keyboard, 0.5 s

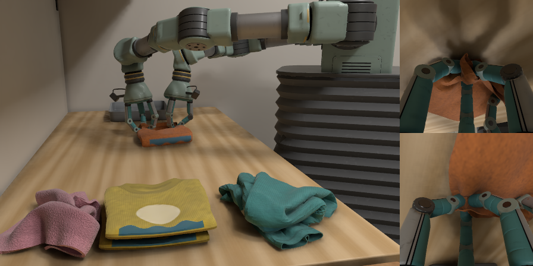R -84 274 1169, -15 98 -15, -98 -17 -10, 3, tips 0 -9 143, 8 6 143, -8 4 142. L -174 274 1130, 15 99 -6, -10 7 99, 7, tips 0 11 143, 9 -5 143, -12 -6 143. Base. Camera 289, 0 24 97, 100 0 0

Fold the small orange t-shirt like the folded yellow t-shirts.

R> d3 r31 s4 z19 L> d1 r31 s6 j1 z13
